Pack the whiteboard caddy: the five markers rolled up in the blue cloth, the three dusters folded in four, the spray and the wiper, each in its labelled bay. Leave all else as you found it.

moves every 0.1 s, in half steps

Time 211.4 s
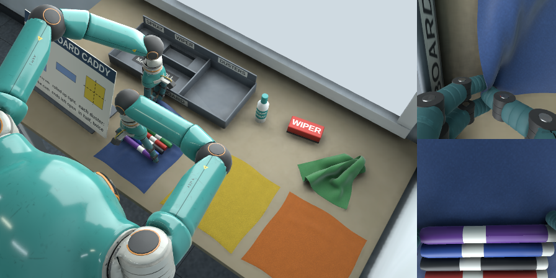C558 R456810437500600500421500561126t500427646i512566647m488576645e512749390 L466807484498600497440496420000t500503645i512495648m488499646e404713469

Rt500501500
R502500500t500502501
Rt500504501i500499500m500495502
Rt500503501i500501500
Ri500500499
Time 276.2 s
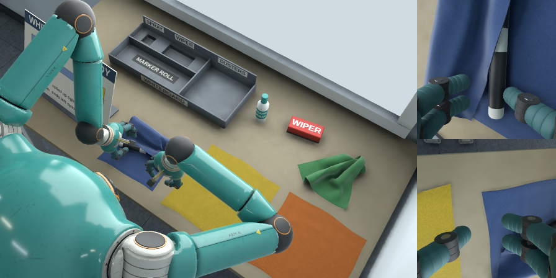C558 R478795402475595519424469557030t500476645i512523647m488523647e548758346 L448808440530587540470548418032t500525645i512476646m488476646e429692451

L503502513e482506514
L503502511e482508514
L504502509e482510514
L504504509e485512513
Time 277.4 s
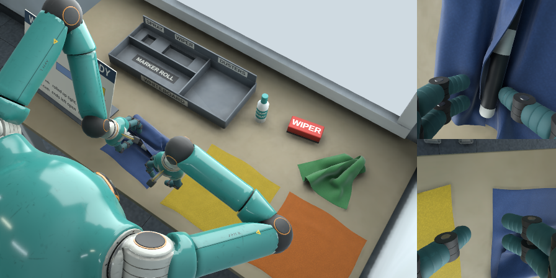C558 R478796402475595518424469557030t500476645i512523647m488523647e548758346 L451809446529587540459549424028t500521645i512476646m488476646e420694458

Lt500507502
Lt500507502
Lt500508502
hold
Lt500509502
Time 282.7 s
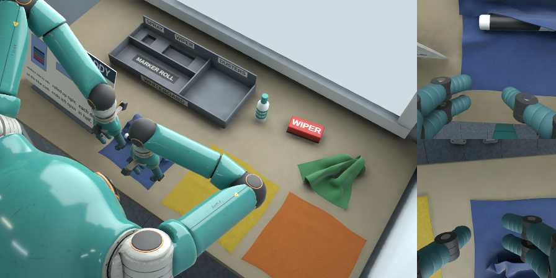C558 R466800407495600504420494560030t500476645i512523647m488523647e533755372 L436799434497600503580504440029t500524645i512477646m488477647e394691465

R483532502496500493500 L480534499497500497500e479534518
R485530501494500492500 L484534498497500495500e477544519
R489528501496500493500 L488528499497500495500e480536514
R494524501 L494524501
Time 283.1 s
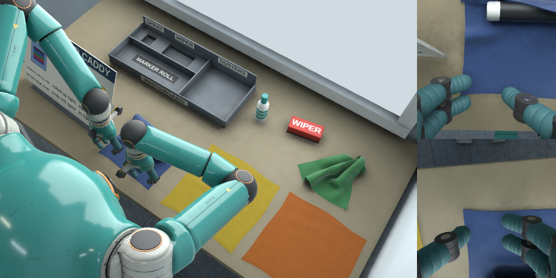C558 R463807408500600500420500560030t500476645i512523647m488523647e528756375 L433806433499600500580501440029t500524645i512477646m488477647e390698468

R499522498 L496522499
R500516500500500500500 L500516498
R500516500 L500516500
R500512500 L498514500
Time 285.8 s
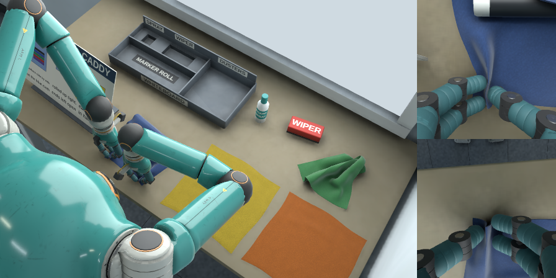C558 R461811409500600500420500560006t500489645i512513646m488513646e525759376 L435811431500600500580500440000t500509646i512493646m488493646e394704469

Rt500504500i500497501m500496500 Lt500495500i500504500m500505500
Rt500504500i500496500m500496500 Lt500499500i500505500m500505500
Rt500504500i500495500m500495500 Li500505500m500506500
Rt500504500m500495500 Lt500496498i500501499m500502499
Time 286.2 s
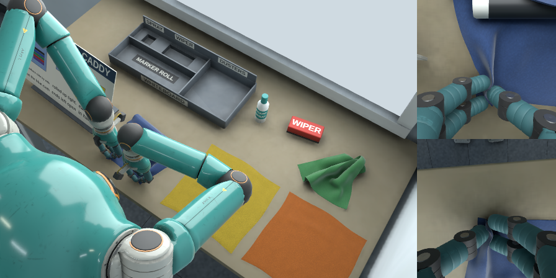C558 R460811409500600500420500560000t500494645i512509646m488509647e525759376 L435811431500600500580500440000t500510647i512496647m488496647e394704469

Rt500505500i500495500m500495500 Lt500486494i500508496m500509496
R502504499i500495500m500494500 Lt500476488i500515492m500515492
Rt500502499i500494499m500498499 Lt500471483i500520489m500521488
Rt500508496i500494497m500493497
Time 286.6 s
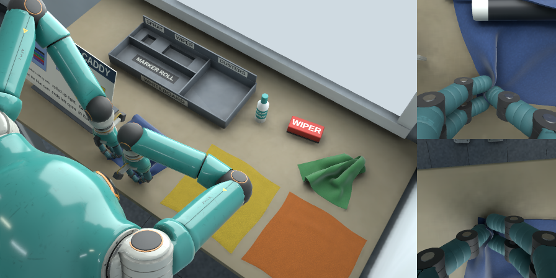C558 R460811409500600500420499560000t500494647i512508648m488508648e525759376 L435811431500600500580500440000t500508646i512497646m488496647e394704469

Rt500519490i500486493m500485493
Rt500527484i500480489m500478489
Rt500528482i500478489m500477488
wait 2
R504498501500500502500 L499498504
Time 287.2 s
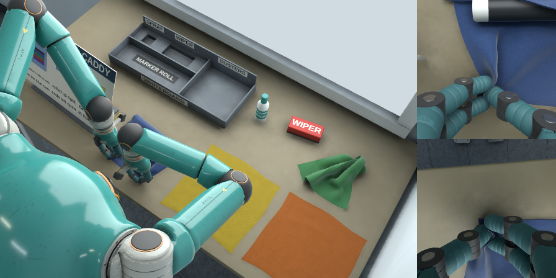C558 R460811409500600500420500560000t500496646i512506647m488507647e525759376 L435811431500600500580500440000t500507646i512497646m488496647e394704469

R506492501502500507500 L501492504499500504500
R507482504505500514500 L505482505500500508500
R511476505506500518500 L509474506502500509500
R513474507504500516500e521498482 L510474509502500509500e515472489
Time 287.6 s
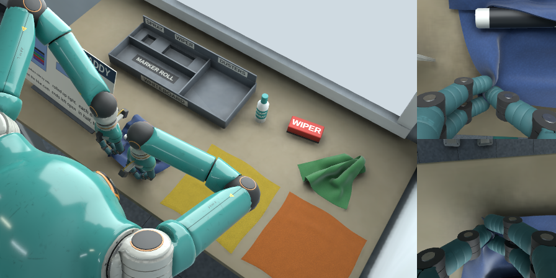C558 R462807410490599504420489560000t500496646i512506647m488507647e530759372 L436807433495600501580505440000t500507646i512497646m488496647e395700468

R512476511501500513500e519496488 L510476511500500510500m500520489
R513478514500502510500 L512478511500500510500
R515478514500502508500 L516478512500500508500
R515480514500500508500 L517478514500500508500
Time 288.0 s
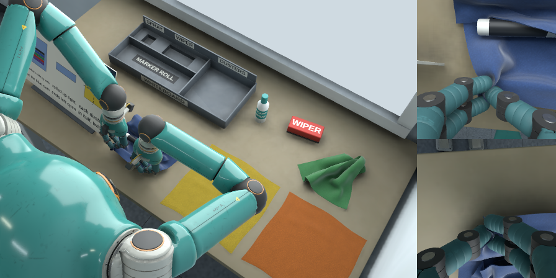C558 R465802413483598504422483560000t500496646i512506647m488507647e534758369 L439801435488599500579510440000t500507646i512497646m488496647e398696466

R515480516500500508500 L515480516500500508500
R515482516498500508500 L517482516500502508500
R517482516498502508500 L517484516500502508500
R517484516500502508500 L517484516500500508500
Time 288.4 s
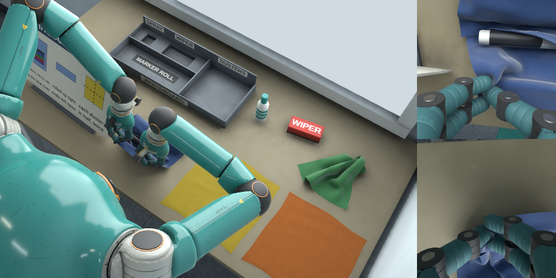C558 R468797417476597504423479561000t500496646i512506647m488507647e536756368 L442797439482598500578515439000t500507646i512497646m488496647e400694465

R517484516500500508500 L518484517498500508500
R516486518499500506500 L518486519499502506500
R518486521499500506500 L518488519501502506500
R518488519498502508500 L516488518500500508500
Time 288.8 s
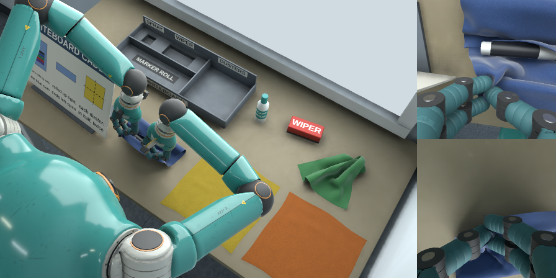C558 R472794421471596503425475561000t500496646i512506647m488507647e537754367 L446794443476597500577518439000t500507646i512497646m488496647e403694465

R518488519498502508500 L518486521498500508500e516496494
R518488521498500508500 L518488521498500508500
R517488523498500508500 L518490521498500508500
R517490523496502507500 L517492523496502507500
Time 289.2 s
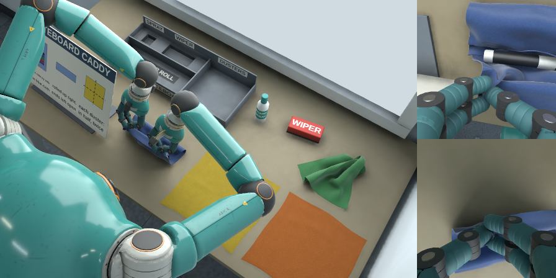C558 R476791426466594502427472562000t500496646i512506647m488507647e538754367 L450791447471596498576522438000t500507646i512497646m488496646e406694464

R515492522496502507500 L517492523496502507500
R512494517497500505500 L514494518499500506500
R510496511499500504500 L509496513499500504500
R505498505 L505498505
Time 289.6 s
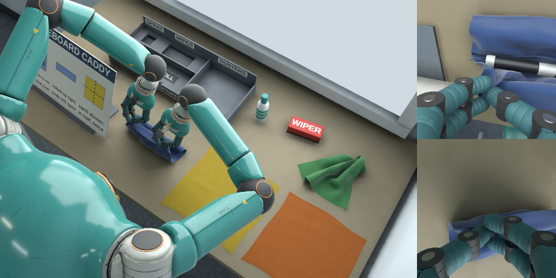C558 R478790429462592500428470563000t500496646i512506647m488507647e538753368 L452790451467594496574523437000t500507646i512497646m488496646e409696463

R501500502
hold
hold
hold
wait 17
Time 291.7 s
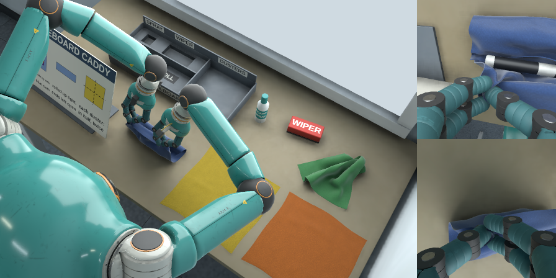C558 R478790429462592500428470563000t500496646i512506647m488507647e537753368 L452790451467594496574523437000t500507646i512497646m488496646e409696463

hold
hold
hold
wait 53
R503500503498500501500 L503500505498500501500
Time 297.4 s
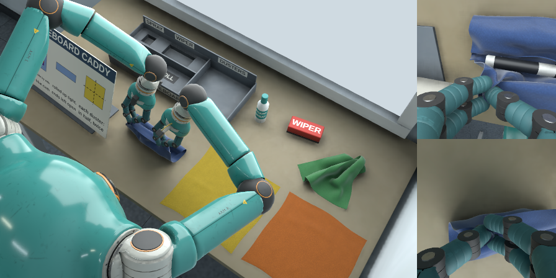C558 R478790429462592500428470563000t500496646i512506647m488507647e537753368 L452790451467594496574523437000t500507646i512497646m488496646e409696463

R506500508495500503500 L506500508495500503500
R509500513495500505500 L509502513495500505500
R511500515493500504500 L511500515494500507500
R511502515493500504500 L511500515492500506500
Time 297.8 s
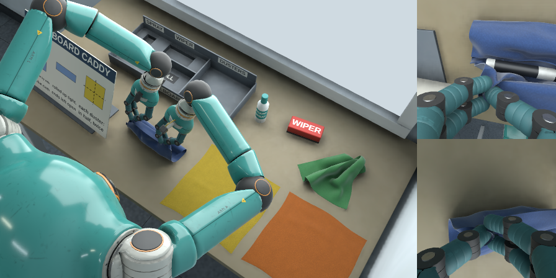C558 R480790431459591496429471564000t500496646i512506647m488507647e536752370 L454790453464593492573523436000t500507646i512497646m488496646e411698463

R508500516492500506500 L510500517493500504500
R510500517492500506500 L510502517493500504500
R510502517491500504500 L511502515490500506500
R510506517491498504500 L511504515490500506500
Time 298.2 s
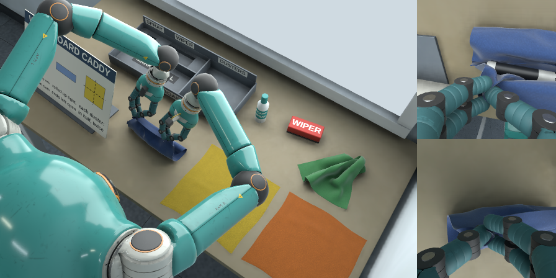C558 R482790435455589491430472566000t500496646i512506646m488507647e534752373 L456790457460591486573522435000t500507646i512497646m488496646e414702464

R510508517489498503500 L510508517491498504500
R508510516489500503500 L510510517490498506500
R509512515489500503500 L508512516488500505500
R507512514489498503500 L509514515489500503500
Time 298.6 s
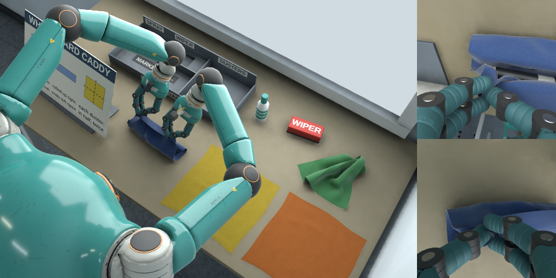C558 R484793438452586483431475568000t500496646i512506646m488507647e529751378 L458792460457588478572519434000t500507646i512497646m488496646e418708464

R507510514489498503500 L507514514491498504500
R505512512491498502500 L505512512489496501500
R505516512492498500500 L505514512489496501500
R505516512490496500500 L505516512489498501500
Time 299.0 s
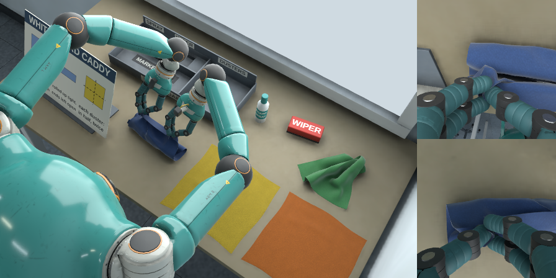C558 R485795441451584475430479568000t500496646i512506646m488507647e524750382 L460795463456585470574515434000t500507646i512497646m488496646e420714463

R505516512489496501500 L505516512489498501500
R504512507492498500500 L504514509494498501500
R501508504494498499500 L501510504496498501500
L500506502
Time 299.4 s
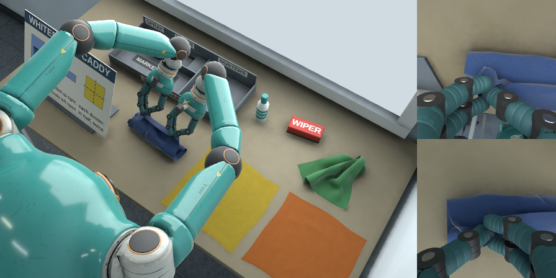C558 R486798443451581469428483568000t500496646i512506646m488507647e518748387 L461798465456582465574512434000t500507646i512497646m488496646e422719463

hold
R502502500
hold
hold
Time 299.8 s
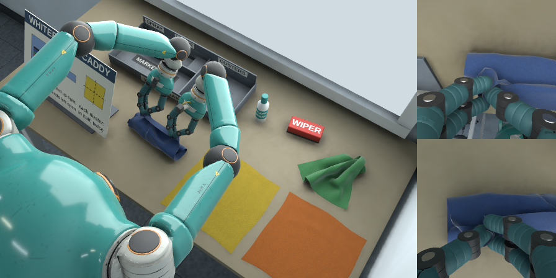C558 R486798443451582469428483568000t500496646i512506646m488507647e517748387 L460798465456582464574512434000t500507646i512497646m488496646e422720463

hold
hold
R500500500500500502500
hold
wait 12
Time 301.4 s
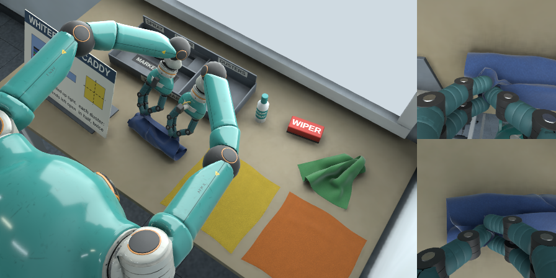C558 R486798443451581468428483568000t500496646i512506646m488507647e517748387 L460798465456582464574512434000t500507646i512497646m488496646e422720463

hold
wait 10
R501502502498500500500 L501502502498500501500
R501504504496500501500 L503504505496498501500
R503506505494498501500 L503508505494498501500
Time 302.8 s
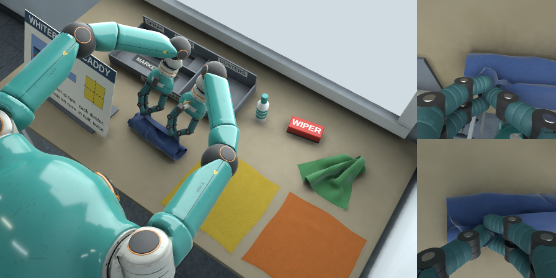C558 R487799443450580467429484568000t500496646i512506646m488507647e515748389 L461799465455581463575511435000t500507646i512497646m488496646e423721463

R504508507493498502500 L504508507493498502500
R504510507493498502500 L504510507493498504500
R505508505491498502500 L504510507491498502500
R503506505494498501500e424470533 L504510507491498502500
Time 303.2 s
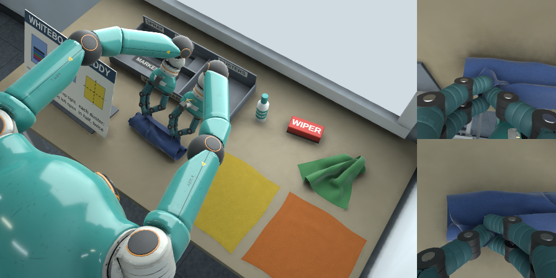C558 R488801444449577462428486568000t500496646i512506646m488507647e505744394 L462801467455578457576508435000t500507646i512497646m488496646e426727461

R500502502e425472527 L503508505493498502500
Re453484515 L501506502
R502500499
hold
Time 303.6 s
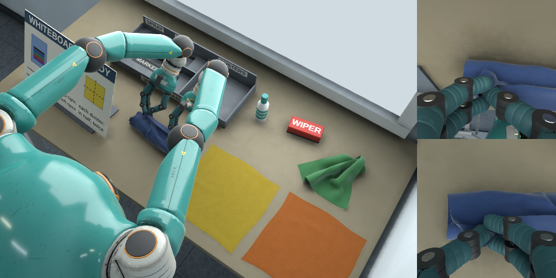C558 R487801445449577461427487568000t500496646i512506646m488507647e494741398 L462802467454576454576507436000t500507646i512497646m488496646e429730459

hold
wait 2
Rt500526484i500481490m500478489 Lt500475484i500517490m500519489
Rt500515490i500489494m500487493 Lt500484490i500509494m500510494
Rt500498497i500502498m500500497 Lt500500498i500496499m500497499
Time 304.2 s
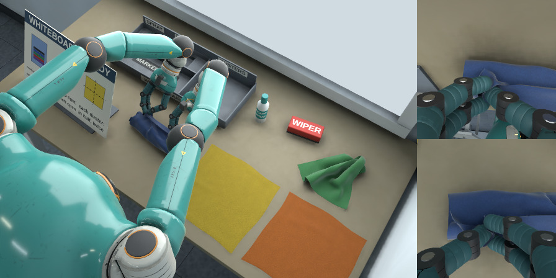C558 R488801445450577461427487567000t500496646i512506646m488507647e494741398 L462802467454576455576507436000t500507645i512497646m488496646e429730459

Rt500489499i500509500m500507499 Lt500509500i500489501m500489501
Rt500488500i500510501m500508500 Lt500510501i500488501m500489501
Rt500489501i500509501m500508501 Lt500509501i500489501m500490501
Rt500496501i500503501m500503501 Lt500503500i500496500m500496500
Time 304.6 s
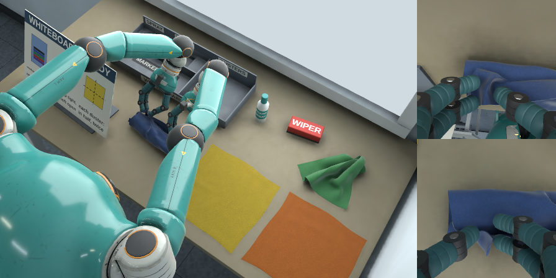C558 R488801445450577461427487567015t500483645i512516646m488515646e494741398 L462802467454576455576507436015t500517646i512485646m488485647e429730459

Lm500499500
Ri500499500 Lm500501500
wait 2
R501502504500500498500e533510490 L502500500500500498500
R503502505505500497500e561518480 L503502503503500497500
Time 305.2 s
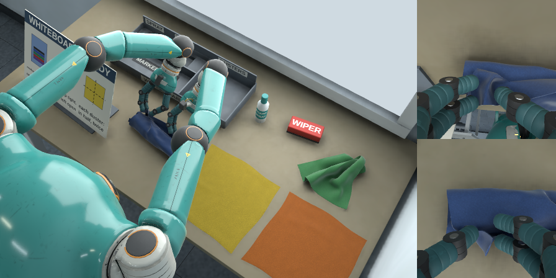C558 R488802445450578461427487567015t500484646i512515647m488515647e497741397 L462802467455577455576507436015t500516645i512484646m488485647e428730459

R507504506507500496500e555516478 L506504508507500496500
R506502508510500494500e541506483 L506502508510500494500
R504506507510500494500 L504506507510500492500
R506500510510502492500 L506500510510500492500
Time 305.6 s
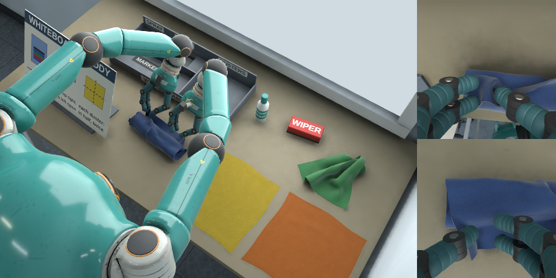C558 R489802447454583467426486566015t500484646i512515647m488515647e507744393 L464803469459582461577508436015t500516645i512484646m488485647e427727460

R506502508513502491500 L506500510511500490500
R506500508515500491500 L508498510513500489500
R506496510515500489500 L508496508515500489500
R506496510515500489500 L505498505515500489500e484466508
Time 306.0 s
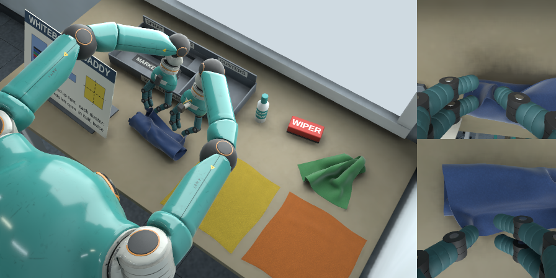C558 R491802449461589476426485565015t500484646i512515647m488515647e515744390 L465803471465589469577508437015t500516645i512484646m488485647e423722462

R505496505515500489500 L503496505513500489500
R502494500515500489500 L501494502513500489500
R502488499515500489500 L500488502515500487500
R503482495515500489500 L496480499515500487500
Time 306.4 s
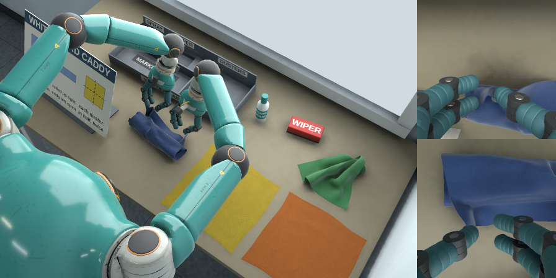C558 R492800449469594487424484563015t500484646i512515647m488515647e522744385 L466801472473594480578509438015t500516645i512484646m488485647e418715465

R504478493515500491500 L494474499515500489500
R506474491513500491500e532482479 L496472501515500489500
R506476493510500492500 L498476501510500492500
R503482495508500494500 L498482500508500494500
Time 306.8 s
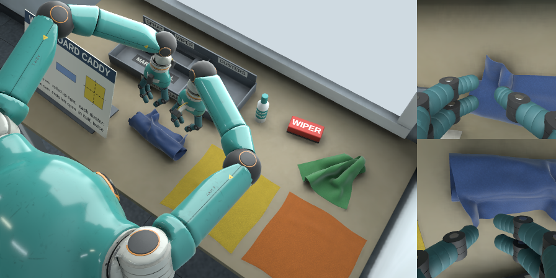C558 R493795448476597495423484562015t500484646i512515647m488515647e529741381 L465795472480597489578509438015t500516645i512484646m488485647e412706466

R502490499 L498490500
hold
hold
hold
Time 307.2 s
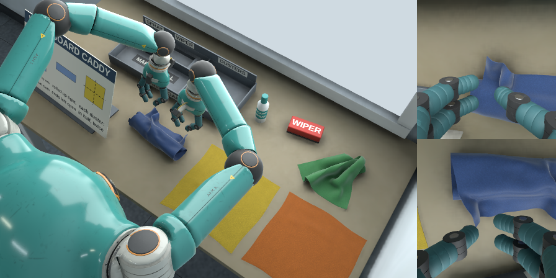C558 R493794448477597496423484562015t500484646i512515647m488515647e530741380 L465794472481598490578509439015t500516645i512484646m488485647e410705466

hold
hold
hold
R506494493500500498500 L502498500500506498500t500509500i500492500m500491500
R514488485501500496500 L503494497501514496500t500517500i500483500m500483500
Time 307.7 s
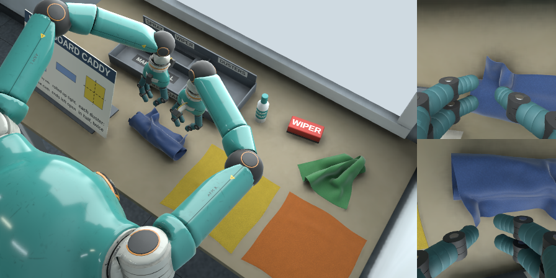C558 R493793447477597496423484562015t500484646i512515647m488515647e530740380 L465794472481598491577509437018t500518645i512483646m488484647e410705466

R521480474502500492500 L505488495500522492500t500524500i500476500m500476500
R525476467502500490500 L508486494500528490500t500526500i500473500m500473500
R527474465500500490500 L508486492500530492500t500527500i500473500m500472500
R527474465500498490500 L506486491502530492500i500480500
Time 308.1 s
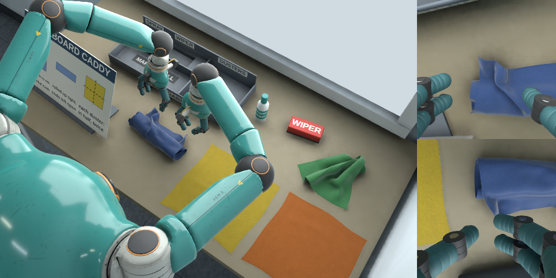C558 R499788440484599498422489562015t500484646i512515647m488515647e536737374 L467792471486599494564505423078t500549646i512453647m488453647e408703466

R523476465500498490500 L506486491500530490500
R521478464500500490500 L506486491500530490500
R522480462502500492500 L506488491500530490500e487490501
R522482462502498492500 L508488494500530490500e485488501
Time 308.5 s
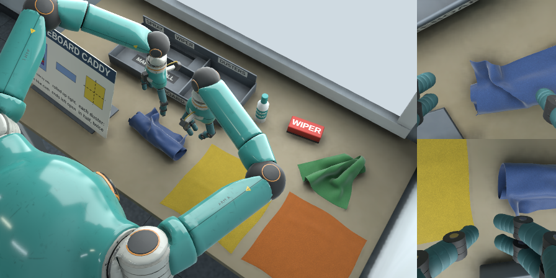C558 R504783432491600499421494561015t500484646i512515647m488515647e542734368 L468789469493600498545501411099t500558646i512442647m488443647e405701466

R520484462500498490500 L508490492500530490500e487490501
R520486462500500490500 L507492489500530490500
R520490462500500492500 L506490491502530492500
R518494459499500494500 L506490491501530496500
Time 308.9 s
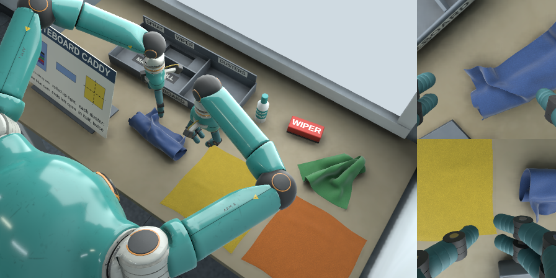C558 R508781424499600500420499560015t500484646i512515647m488515647e547732362 L470786467499600500523500403099t500559646i512442647m488443647e402699466

R516494459 L507492489500532498500
R516494459e519488464 L507494489500532500500
R514496458 L505492487498532500500
R513496456 L504492484498532500500
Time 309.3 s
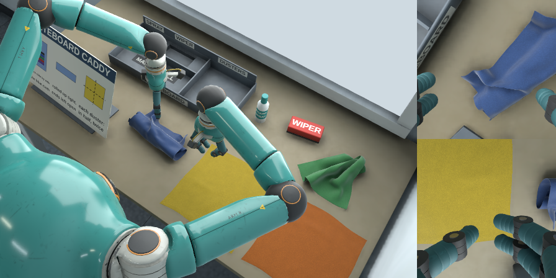C558 R512779414500600500420500560015t500484646i512515647m488515647e551730353 L472785465500600500498500400099t500559646i512442647m488443647e402699466

R511496455 L502494484500530500500
R509496455 L502492482500530500500
R510498453 L500492482500532500500
R508498450 L500494482500532500500
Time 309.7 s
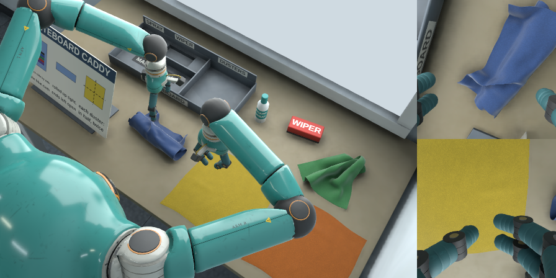C558 R514779404500600500420500560015t500484646i512515647m488515647e555729344 L472783461500600500475500403099t500559646i512442647m488443647e402699466

R506496450 L500494482500532500500
R506496450500500502500 L499496479500532500500e502496499
R506498450 L499496479500532500500e502494499
R504500450 L499496479500530500500e502496499
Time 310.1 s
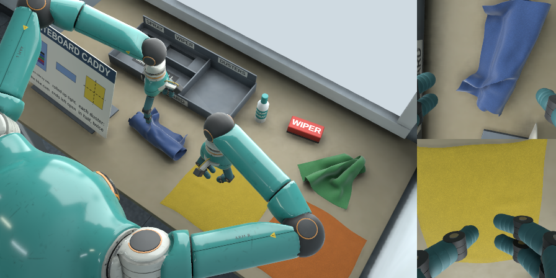C558 R515778393500600500420500560015t500484646i512515647m488515647e557727333 L472782457500600500452500412099t500559646i512442647m488443647e402698466

R502500459 L498498481500524500500e502500500
R501500471 L499498487498518500500e502500500
R499500485 Le502500499
R501500496 L500500500500502500500
